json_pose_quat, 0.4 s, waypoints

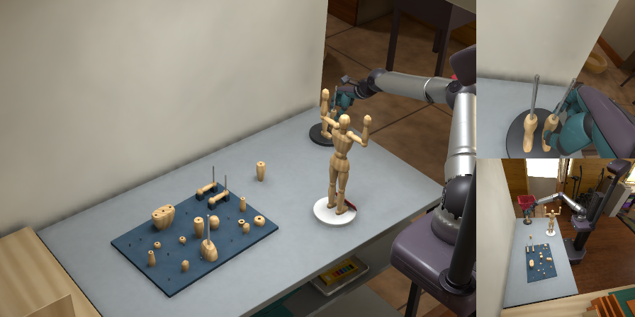R 757 -238 87, 14 34 -93, 93 -37 0, 16, tips 16 26 124, 15 68 125, 7 45 63, -10 43 56, -22 42 51. Base. Camera -703 1328 1517, 62 -49 -61, -62 -79 0
{"arm": {"position": [0.757, -0.238, 0.087], "rotation": [0.105, -0.814, -0.550, -0.157], "gripper": 0.016, "thumb": [0.016, 0.026, 0.124], "index": [0.015, 0.068, 0.125], "middle": [0.007, 0.045, 0.063], "ring": [-0.010, 0.043, 0.056], "little": [-0.022, 0.042, 0.051]}, "base": [0.000, 0.000, 0.000]}

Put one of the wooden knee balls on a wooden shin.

{"arm": {"position": [0.754, -0.245, 0.102], "gripper": 0.046, "thumb": [0.015, 0.005, 0.124], "index": [0.015, 0.088, 0.125], "middle": [0.006, 0.043, 0.073], "ring": [-0.010, 0.041, 0.063], "little": [-0.021, 0.040, 0.057]}}
